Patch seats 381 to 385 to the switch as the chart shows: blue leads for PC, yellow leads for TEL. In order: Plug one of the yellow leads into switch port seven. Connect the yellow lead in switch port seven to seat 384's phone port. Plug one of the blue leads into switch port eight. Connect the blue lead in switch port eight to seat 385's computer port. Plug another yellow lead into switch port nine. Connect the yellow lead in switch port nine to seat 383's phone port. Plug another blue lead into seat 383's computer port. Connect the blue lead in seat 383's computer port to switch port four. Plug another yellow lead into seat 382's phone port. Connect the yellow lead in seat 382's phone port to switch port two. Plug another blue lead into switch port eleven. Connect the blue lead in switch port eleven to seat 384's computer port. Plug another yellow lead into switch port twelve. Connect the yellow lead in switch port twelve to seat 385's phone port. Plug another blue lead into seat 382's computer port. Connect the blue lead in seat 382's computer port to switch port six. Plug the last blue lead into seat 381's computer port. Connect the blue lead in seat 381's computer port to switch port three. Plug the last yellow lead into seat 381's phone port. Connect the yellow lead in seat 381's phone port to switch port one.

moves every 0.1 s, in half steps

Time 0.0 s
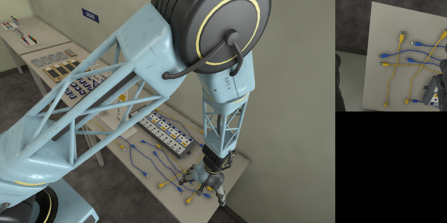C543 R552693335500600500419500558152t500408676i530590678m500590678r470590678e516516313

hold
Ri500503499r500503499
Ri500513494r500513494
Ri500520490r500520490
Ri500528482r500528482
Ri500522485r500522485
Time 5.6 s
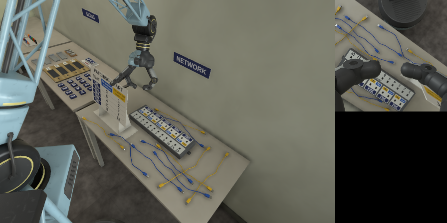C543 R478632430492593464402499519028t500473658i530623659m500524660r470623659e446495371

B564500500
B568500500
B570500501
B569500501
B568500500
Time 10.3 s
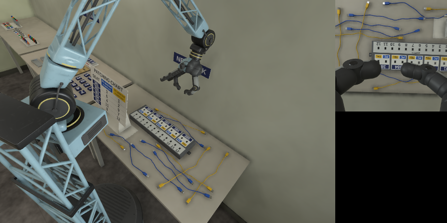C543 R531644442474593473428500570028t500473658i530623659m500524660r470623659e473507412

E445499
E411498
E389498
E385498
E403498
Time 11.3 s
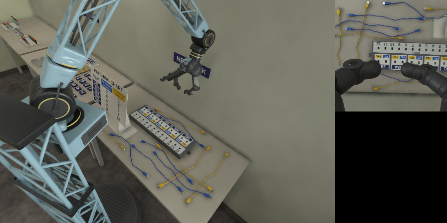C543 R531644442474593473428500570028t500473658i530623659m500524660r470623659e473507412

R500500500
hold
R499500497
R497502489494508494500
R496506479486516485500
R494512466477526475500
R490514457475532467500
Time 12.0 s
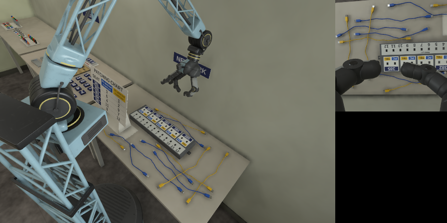C543 R530645438479592468437513576028t500473658i530623659m500524660r470623659e469506414

R491512453474534462500
R490508450475536460500
R492506451479536457500
R492504454482534455500
R491502453488532453500
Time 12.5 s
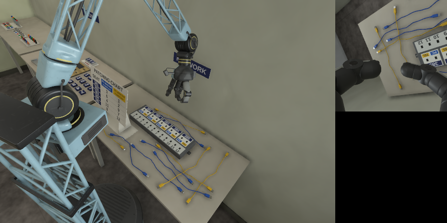C543 R528648425500588453475546585027t500473658i530623659m500524660r470622659e458502421

R489502456492532454500
R487506458497534454500
R487512458501534454500
R486524460508534458500
R484534460514536460500
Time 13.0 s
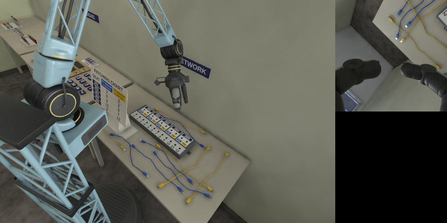C543 R526651413519584449523547585027t500473658i530623659m500524660r470622659e448500425

R482550459521540464500
R481562461525540468500
R481574461530542473500
R484582460534542478500
R490590457536542482500
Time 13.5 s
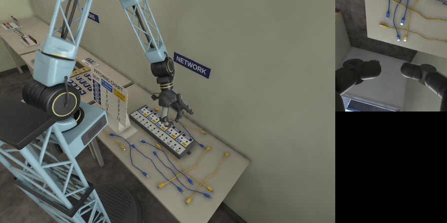C543 R521668403525588460563516576027t500474658i530623659m500524660r470622659e449504433

R497594454537544484500
R504590449534546485500
R509584445531546483500
R509580441528550484500
R509578438524552486500
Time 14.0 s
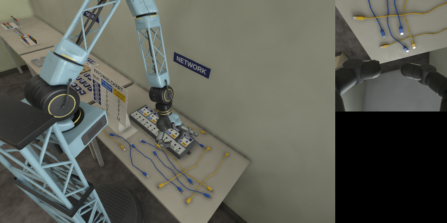C543 R522691390526593476590486542027t500474658i530623659m500524660r470622659e471520439

R506578439519552490500
R500578440518554492500
R494578448519556495500
R489578452517556498500
R486578457515556502500
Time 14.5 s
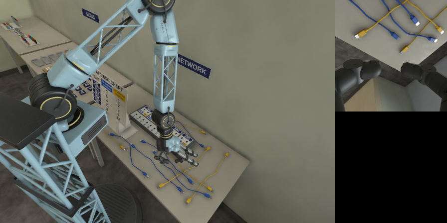C543 R521712375520596479597477490027t500474658i530623659m500524660r470622659e497536426

R482576467517554503500
R479574476519554504500
R479572481518556506500
R480570486518556506500
R481568493518554506500
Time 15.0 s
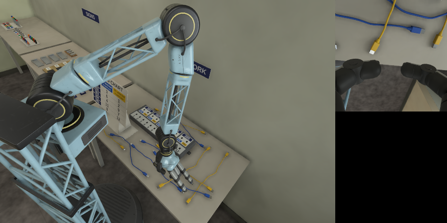C543 R516732369507599486579486441027t500474658i530623659m500524660r470622659e516550401

R481566496518554506500
R484562500518554506500
R491554504516546505500
R495546504511534504500
R495528504508520502500
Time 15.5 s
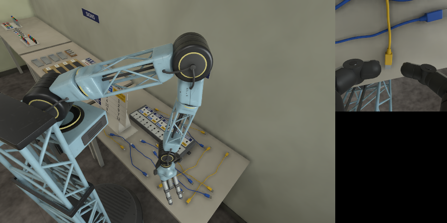C543 R512748369499600497547498412027t500474658i530623659m500524660r470622659e525563375

hold
hold
R498498499
hold
hold
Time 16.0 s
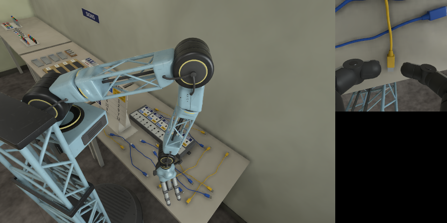C543 R512749370499600499544500410027t500474658i530623659m500524660r470622659e525565372

R498516496500498500500
R494534494499494502500e513536510
R493548496499494502500
R497548498500494500500
R497536498
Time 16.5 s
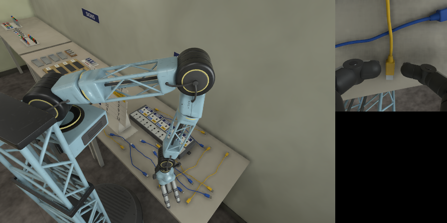C543 R511758369498600499547500412027t500474658i530623659m500524660r470622659e528574372

R499522497
R500510500
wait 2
R498504499
R498506499
hold
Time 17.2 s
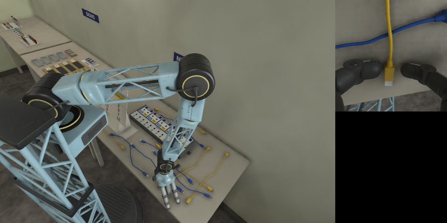C543 R511761369499600499548500412027t500474657i530623659m500524659r470622659e529577372

hold
R498504499t500502501i500502498m500497501r500502498
R498502499t500504501m500496501
Rm500496501
R500502500t500504500m500496500
Rt500503500m500495500
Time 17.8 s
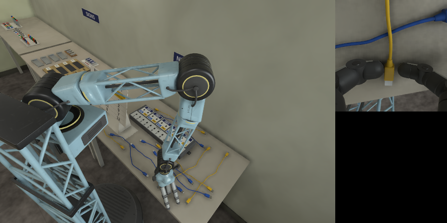C543 R511761369498600499548500412018t500478658i530622660m500519660r470621660e529577372

Rt500503500
Rt500503500m500496500
Rt500503500m500496500
Rt500499500m500500501
Ri500502498m500501500r500502498
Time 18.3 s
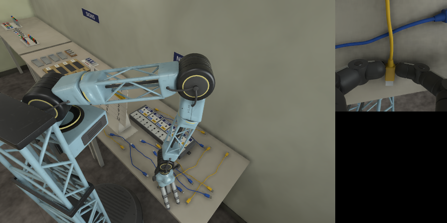C543 R511761369499600499548500412012t500480657i530622660m500515660r470621660e529577372

R498502499499500502500i500501499
R497502501494500506500m500501500r500501499
R497500501491500511500t500500501m500499500
R499500502486500520500
R500502500481502524500i500501499
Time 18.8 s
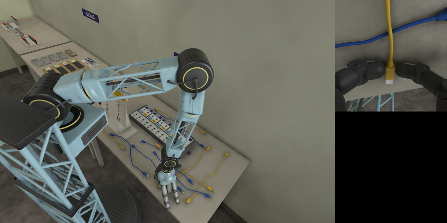C543 R511760368489599492548498412013t500479657i530621660m500516660r470620661e529577382

R502502501478502529500
R501502503477502531500
R501504503476502533500
R499506502476502533500
R499506502478502529500t500500501
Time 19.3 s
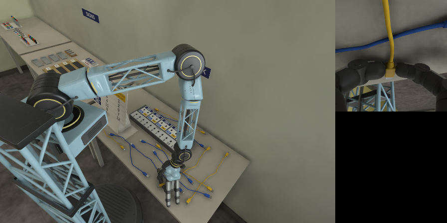C543 R510760368464589473547492412012t500480657i530622659m500516660r470620661e526584409

R498506499482502522500
R497506498490500513500t500499501
hold
R497506498
hold
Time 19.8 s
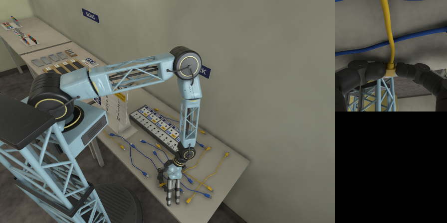C543 R510760368458585467548490413012t500480656i530622659m500516660r470620661e525589417

R497502498t500500501m500496498
R497482498t500505499i500498501m500489494r500501499
R498454496500504500500t500510496i500496504m500481489r500498502
R497422485499516490500t500513494i500494505m500480488r500495504e491412467
R496402472499530478500i500494504r500493505e484384451
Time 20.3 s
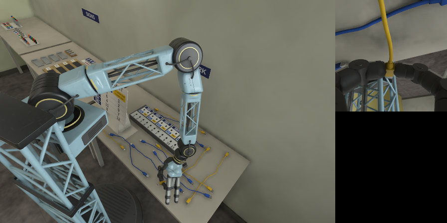C543 R510748366460586470540487409008t500481657i530616665m500513658r470616664e523580414

R490394462498538471500t500513494i500493505m500479488r500493505
R484396460497542470500i500494504m500479487r500493505
R477400461495544469500t500515492i500493505m500476485r500493505
R474404462495544469500i500494504
R477412472494542466500r500498501
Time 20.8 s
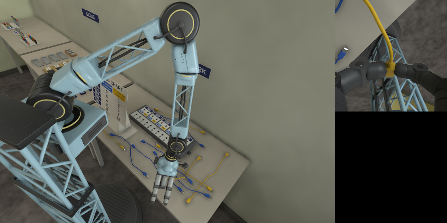C543 R505722356477595479498478402008t500482657i530606672m500513659r470606671e514547401

R485424489493540464500i500500499r500501499
R502440513491536460500i500500499
R520454537490530457500i500498501r500498501
R537472563493522457500i500494503r500496502
R549486582495514458500i500493504
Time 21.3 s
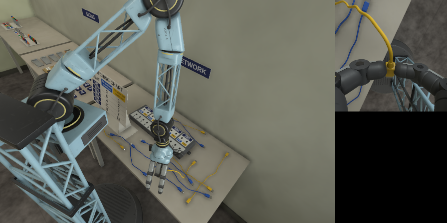C543 R510709365508597476463480409008t500482657i530602673m500513659r470604672e501529402

R553498591497506461500i500495502r500496502e483504569
R552504598499500467500i500496502r500496502
R548504600502500469500
R546502599502500469500i500497501r500496502
R543498601502500469500
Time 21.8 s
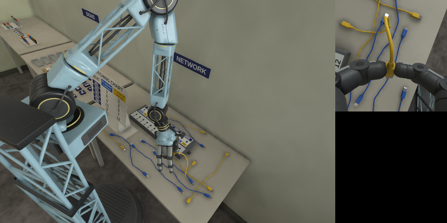C543 R524709390535590475457492410008t500482657i530596676m500513659r470599675e496531420

R539496604501500470500
R536496605501500470500r500497501e465524588
R535494604501502470500
R529492605500504472500
R524490606499504474500r500498501
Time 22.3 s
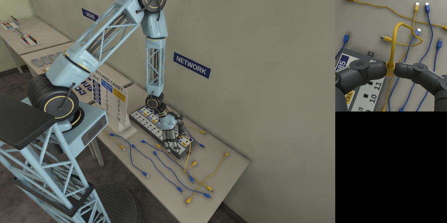C543 R534707418556579474454503411008t500482657i530595676m500513659r470596676e486537443

R515492609496506475500
R505496610495508476500
R491502611496510479500
R479508608496510479500
R465522600495512481500
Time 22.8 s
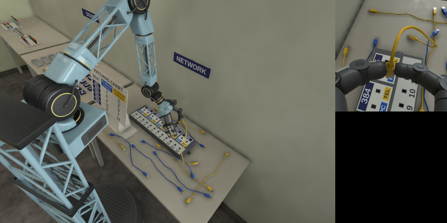C543 R533707446568565467448510415008t500482657i530595676m500513659r470594677e469546466

R449536591493516484500
R437550572489518487500
R429562551487520490500
R423570529485520494500
R418572517484520495500
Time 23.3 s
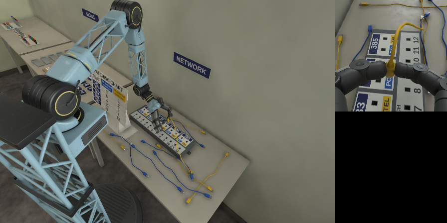C543 R515722460566555448435506424008t500482657i530595676m500513659r470594677e459567483

R417572507485518498500
R425572502486518501500
R454568499490512501500
R485560498
R499536497
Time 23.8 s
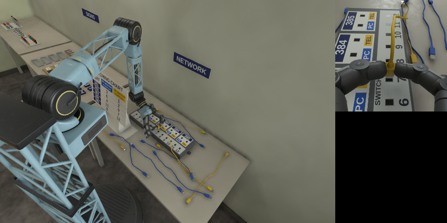C543 R502739460560549437428500431008t500482657i530595676m500513659r470594677e457589490

R501512498
hold
hold
hold
R502504501501500503500
R502510501501500505500
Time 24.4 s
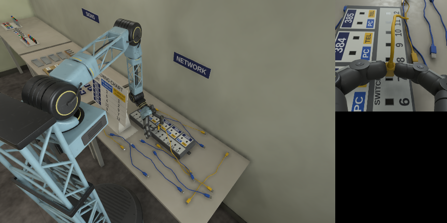C543 R502740460560550437428500431008t500482657i530595676m500513659r470594677e458590490

R503512499500500504500
R501510498
R501508498
R501508498
R501508498
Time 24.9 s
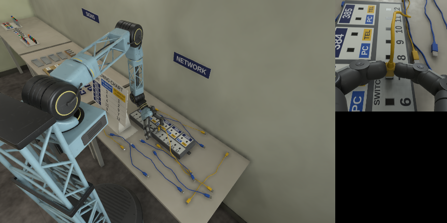C543 R503743460559551437428498431008t500482657i530595676m500513659r470594677e459592490

R500508500
hold
hold
hold
R501506498
R501512498
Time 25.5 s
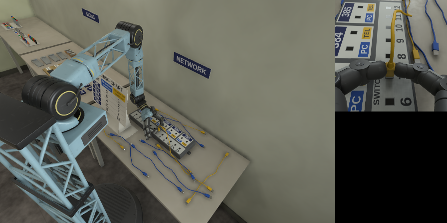C543 R503744460559551437428498431008t500482657i530595676m500513659r470594677e459593490

R500514500
R501516498
R502518497
R505516496
hold
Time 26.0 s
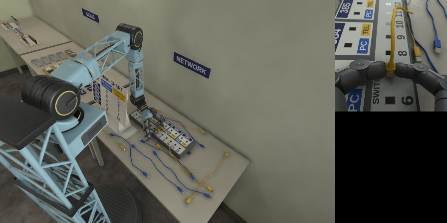C543 R503746460559551437428499431008t500482656i530595676m500514659r470594677e459596490

R505512496
hold
hold
hold
R500500500
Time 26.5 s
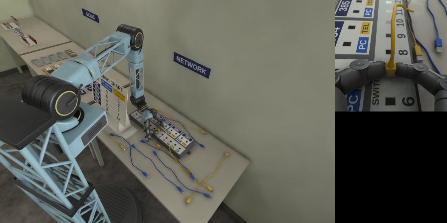C543 R503748460559551437428498431008t500482657i530595676m500513659r470594677e459597490

R500498500
R500496500
R499492502
hold
hold
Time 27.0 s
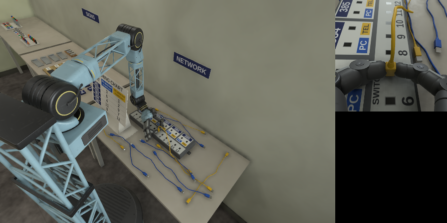C543 R503747460559551437428498431008t500482657i530595676m500513659r470594677e459596490

hold
R499500502t500511494m500481489
R499504502t500504498m500493497
Rt500499500m500499500
R500500500m500501500
R500484500t500499500
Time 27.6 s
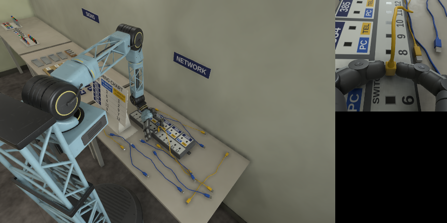C543 R503747460559551437428498431012t500481657i530595676m500515660r470594677e459597490

R501466498t500499500
R501460498t500497499m500502499
R502468497502500501500t500496499
R502482497t500498500i500512494m500504500r500513493
Ri500520489r500519490
